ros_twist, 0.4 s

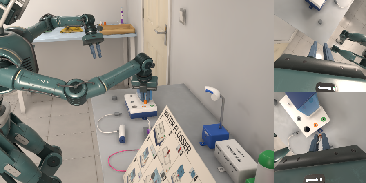R 639 -192 113, 11 29 -95, 92 -39 -1, 13. L 462 222 209, 16 -42 -89, -93 -36 0, 21. Base. Camera 348 -1408 696, 19 90 -40, 98 -21 -1

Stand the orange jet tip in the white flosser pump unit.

right_twist: {linear: {x: 0.012, y: 0.100, z: -0.034}, angular: {x: -0.01, y: -0.02, z: 0.07}}
right_gripper: {position: 0.009}
left_twist: {linear: {x: 0.000, y: 0.000, z: 0.000}, angular: {x: 0.00, y: 0.00, z: 0.00}}
left_gripper: {position: 0.021}
cmd_vel: {linear: {x: 0.000, y: 0.000}, angular: {z: 0.000}}
